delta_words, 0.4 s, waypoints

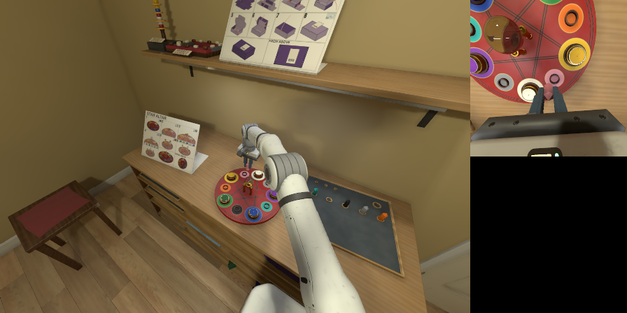R 72 645 671, 0 100 0, -87 0 48, 17. Base. Camera 743, 0 65 76, 100 0 0

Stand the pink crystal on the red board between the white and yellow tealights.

R left 16 down 28 away 6 ccw 1 close 17 B500500500
